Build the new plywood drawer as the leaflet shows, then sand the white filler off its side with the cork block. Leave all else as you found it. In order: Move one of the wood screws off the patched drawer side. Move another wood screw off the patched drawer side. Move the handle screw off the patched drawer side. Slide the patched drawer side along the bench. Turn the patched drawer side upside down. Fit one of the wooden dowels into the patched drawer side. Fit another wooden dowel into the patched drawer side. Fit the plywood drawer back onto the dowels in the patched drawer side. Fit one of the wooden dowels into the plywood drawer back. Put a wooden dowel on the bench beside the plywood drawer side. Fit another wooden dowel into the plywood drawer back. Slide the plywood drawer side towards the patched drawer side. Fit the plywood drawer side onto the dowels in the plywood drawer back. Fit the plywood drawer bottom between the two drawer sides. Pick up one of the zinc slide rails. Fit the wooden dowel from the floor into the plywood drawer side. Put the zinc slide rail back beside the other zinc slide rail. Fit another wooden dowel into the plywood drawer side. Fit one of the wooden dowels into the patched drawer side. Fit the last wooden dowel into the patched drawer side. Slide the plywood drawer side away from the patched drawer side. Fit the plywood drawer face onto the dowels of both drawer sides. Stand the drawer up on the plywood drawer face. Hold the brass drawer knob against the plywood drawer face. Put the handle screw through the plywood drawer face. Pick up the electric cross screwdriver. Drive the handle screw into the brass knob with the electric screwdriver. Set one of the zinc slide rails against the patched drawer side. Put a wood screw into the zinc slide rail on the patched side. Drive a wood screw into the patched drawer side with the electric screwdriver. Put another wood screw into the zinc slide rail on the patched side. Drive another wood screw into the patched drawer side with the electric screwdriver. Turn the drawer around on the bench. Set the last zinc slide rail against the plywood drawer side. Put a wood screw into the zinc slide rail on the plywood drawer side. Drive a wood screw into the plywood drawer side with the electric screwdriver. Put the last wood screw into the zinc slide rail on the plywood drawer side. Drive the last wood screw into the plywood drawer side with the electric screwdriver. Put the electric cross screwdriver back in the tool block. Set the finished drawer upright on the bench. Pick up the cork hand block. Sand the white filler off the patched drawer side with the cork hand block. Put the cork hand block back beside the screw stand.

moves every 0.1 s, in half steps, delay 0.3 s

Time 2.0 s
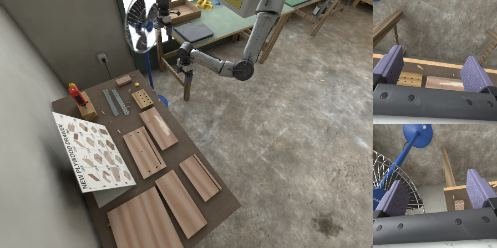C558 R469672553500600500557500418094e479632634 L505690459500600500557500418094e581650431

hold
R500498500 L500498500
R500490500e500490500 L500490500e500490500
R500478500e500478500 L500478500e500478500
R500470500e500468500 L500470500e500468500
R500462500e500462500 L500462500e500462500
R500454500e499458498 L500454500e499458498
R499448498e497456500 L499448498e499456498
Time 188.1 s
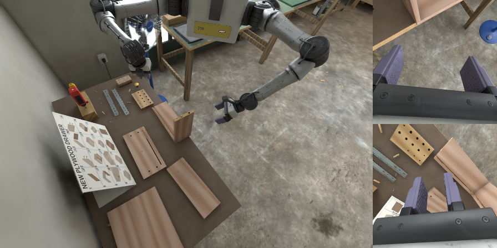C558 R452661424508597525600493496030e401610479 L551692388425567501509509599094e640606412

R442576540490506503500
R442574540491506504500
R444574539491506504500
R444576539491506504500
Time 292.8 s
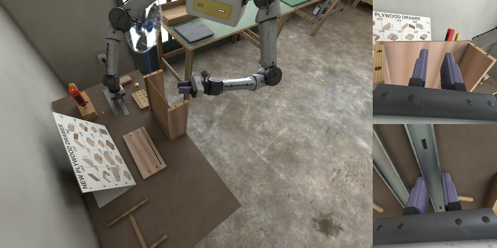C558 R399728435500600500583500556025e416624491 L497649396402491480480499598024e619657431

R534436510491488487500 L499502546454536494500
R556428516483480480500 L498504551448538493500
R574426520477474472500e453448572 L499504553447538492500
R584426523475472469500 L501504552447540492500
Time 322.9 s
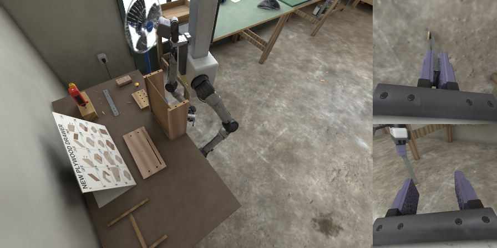C558 R524855471489500401401500511060e477799546 L558869388526596505541493409009e598778428

L483500537
L483500537
L483500537
L483498535
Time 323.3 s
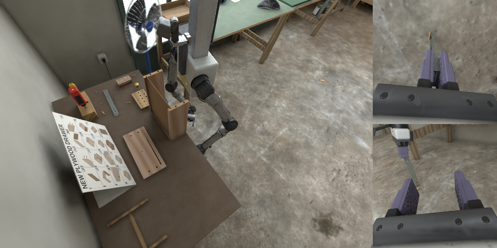C558 R524855471489500401401500511060e477799546 L555869396526596505541493409009e598779433

L483498535
L483500535
L484500536
L483500535501500502500
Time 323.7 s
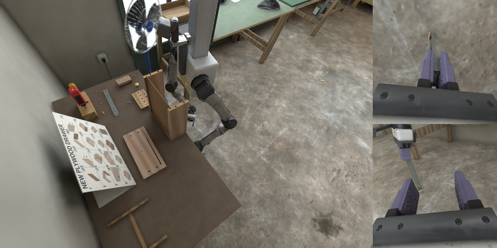C558 R524855472489500401401500511060e477799546 L551869404526596505541493409009e597780437

L491500522
L498500507
hold
hold
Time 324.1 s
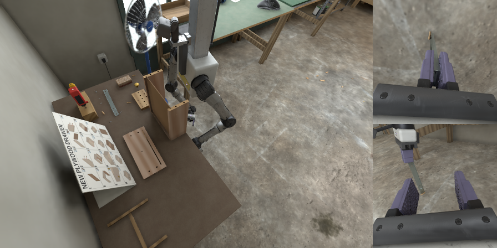C558 R524855472489500401401500511060e477799546 L547869412526596505541494409009e597781441

hold
hold
hold
hold
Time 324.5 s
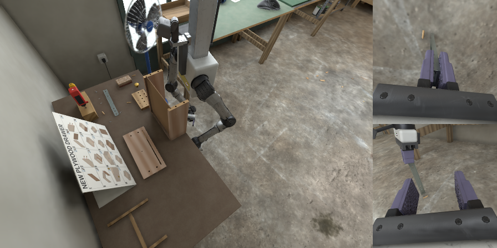C558 R524855471489500401401500511060e477799546 L547869412526597505541494409009e597781442

hold
hold
hold
hold
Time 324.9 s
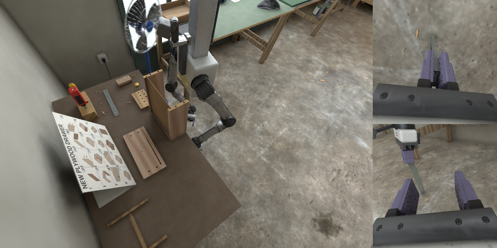C558 R524855472489500401401500511060e477799546 L547869413526597505541494409009e597781442

hold
hold
R494504502512500503488e488500521 L500484500
R488508504528500507500e479500545 L497470502503500500500
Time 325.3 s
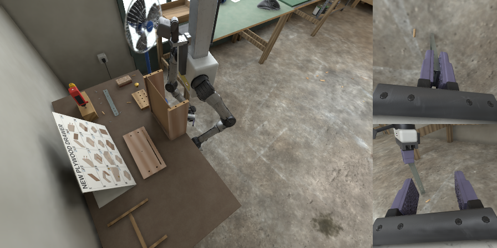C558 R524855471489500401401500511060e477799546 L547869412526597505541494409009e597781442

R480512510544500510500e474496569 L484464519512506506500
R473516515555498511500e473494567 L468464541524514512500
R470516517559498513500e471490551 L448474568540522520500
R469514515561498515500e472492530 L433484584553528528500e485512489
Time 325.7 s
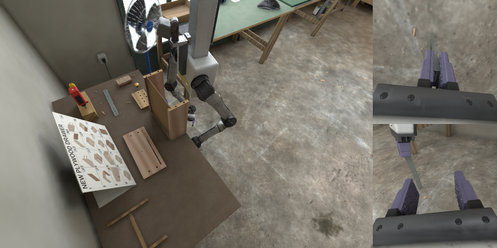C558 R524855472489506401401498511059e475799550 L547867412526597505541494409009e598780442

R471514514561498515500e474492509 L426488589558532532500e473520487
R473514515559498513500 L426486592561532532500e465524486
R478512514550498511500 L427486593561532532500e456530488
R484508512536498508500 L430486591558532532500e448534493
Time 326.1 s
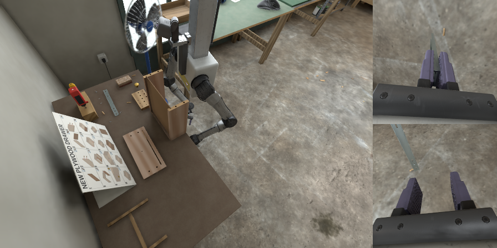C558 R517859475486548413402483506048e469797561 L537861426514595529525525407009e598780440

R493504508519498506500 L442486577549526526500
R498502504 L459490555536518518500
L479494528518510511500
hold
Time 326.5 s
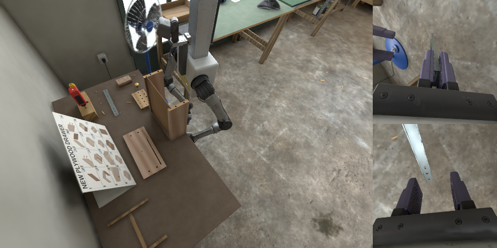C558 R512861478482574435403474497048e465796559 L522858445506576565494565425009e589786438

hold
hold
hold
L498500501502500499500
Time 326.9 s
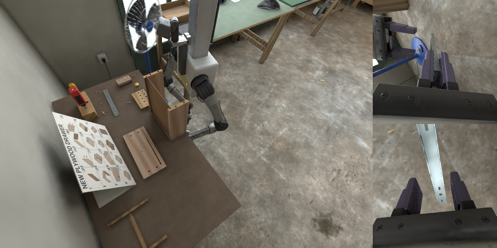C558 R512861478482576437404473496048e464796558 L516856453505565576481575437009e584789437

R498506494
R495520479500502500500
R493530470 L502500499
R493530470
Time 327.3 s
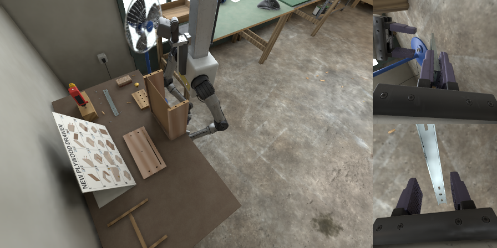C558 R512862478482576437404473496048e464796558 L516856453506565576481575437009e584789437

R492526476
R492526479
R494520485
hold
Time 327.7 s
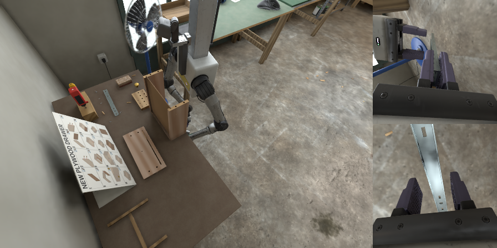C558 R511867473481576437404473497048e467797554 L516856452506565576481576437009e583789437

hold
R501500502500500500460
R500502500500500500460
R500500500500500500460
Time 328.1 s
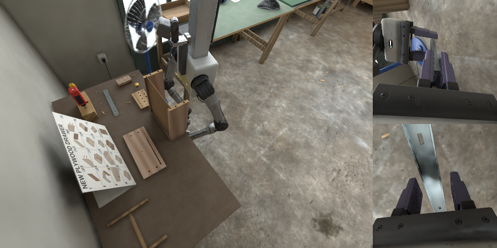C558 R510871470481576437404473496048e468797551 L516856453506565576481576437009e583789437

hold
R500500500
R500500500500500500460
hold
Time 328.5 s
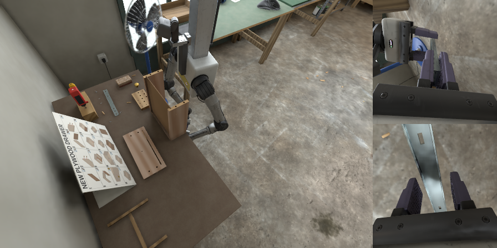C558 R510871470481576437404473496048e468797550 L516856453506565576481576437009e583789437

hold
hold
hold
hold
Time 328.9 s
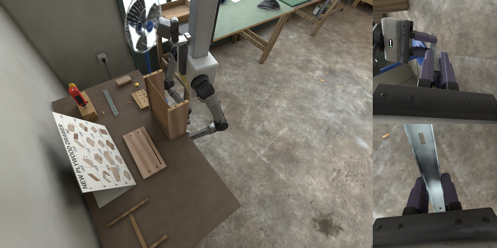C558 R510871470481576437404473496025e468797551 L516856453506565576481576437009e583789437

hold
L500500500500500500520
R498500501
hold
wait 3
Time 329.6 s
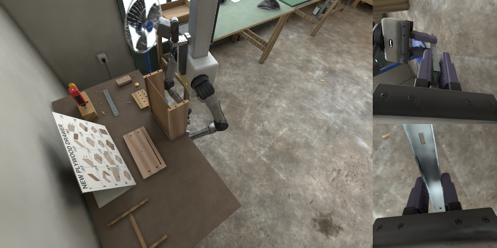C558 R510871470481576437404473496025e468797551 L516856453506565576481576437018e583789437

L499490488
L498474467
L498460450
L497456445502500499500
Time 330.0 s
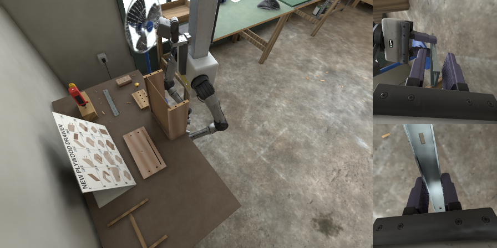C558 R510871470481576437404473496025e468797551 L516856452506564576481576437029e583789437

L496466458
L499484481
R500500503
hold
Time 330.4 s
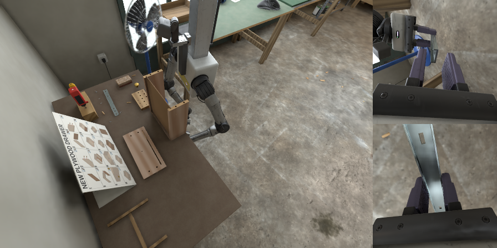C558 R510871470481576437404473496025e468797551 L516848442506564576482576438029e585788432

hold
hold
hold
L500498497
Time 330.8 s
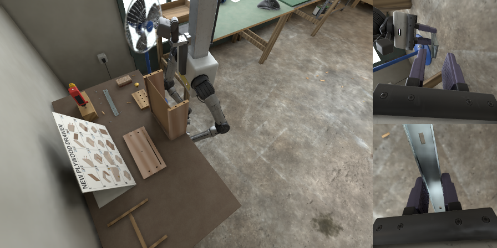C558 R510871470481576437404473496025e468797551 L515847442506564577482576438029e585787430

hold
L500500500
hold
hold
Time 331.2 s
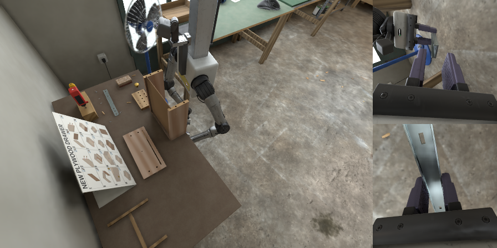C558 R510871470481576437404473496025e468797551 L516847441506564577482576438029e585787430

L517500485
L534502472
L550514463
L555534460e517488493
L542562469500498500500
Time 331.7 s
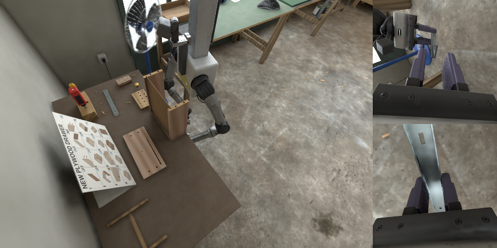C558 R509871470481576437404473496025e468797551 L517847440506564577482576438029e586787429

L523588483494496499500
L511602487479486495500
L508604484464476492500
L514606482453468487500
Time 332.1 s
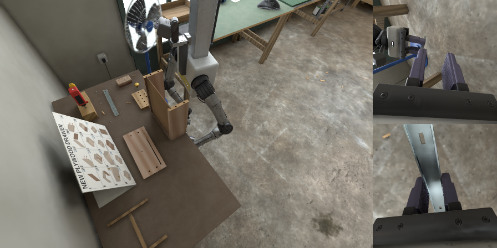C558 R510871469481576437404473496025e468797551 L527854432505564577482576438029e589785427

L517606480448464486500
L517604480445464486500
L513604478443464487500e469522562
L512602476443462487500
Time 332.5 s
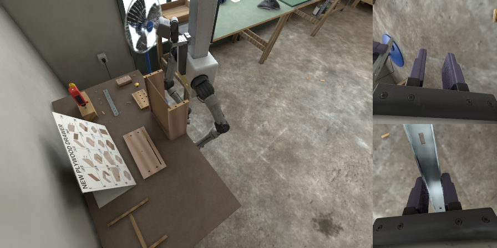C558 R509871470481576437404473496025e468797551 L529877429499579561497561421029e585788432

L511598477446464487500
L511578482456472490500
L509554486467478492500
L506528491482488496500
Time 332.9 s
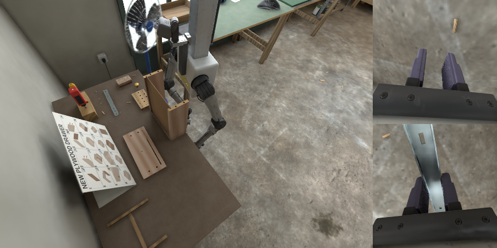C558 R510871470481576437404473496025e468797551 L533899424496597525526525407029e578793444

hold
hold
hold
hold
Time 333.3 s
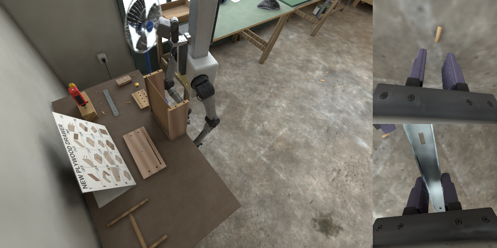C558 R510871470481576437404473496025e468797551 L535912422500600502541502409029e568796450

hold
hold
L500500503
hold
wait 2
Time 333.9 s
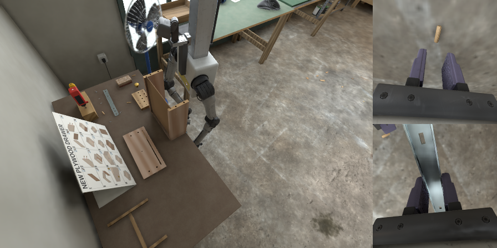C558 R510871470481576437404473496025e468797551 L535912422500600501541501409029e568796450

L499520498
L500540497499498498500
L498546497
L496540498
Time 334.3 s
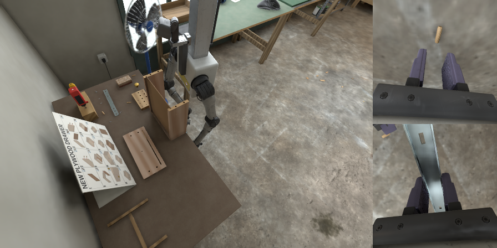C558 R510871470481576437404473496025e468797551 L535912422500600501541501409029e568796450

L497530500
L502520499
L503510500
L503504500
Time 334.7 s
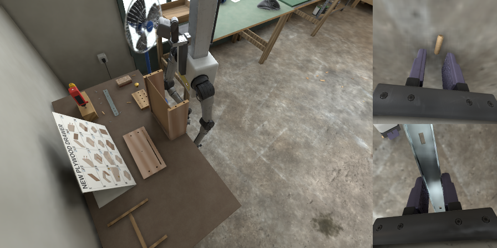C558 R509871470481576437404473496025e468797551 L535922422500600500542500409029e557799444

hold
L501500502500500500472
hold
hold
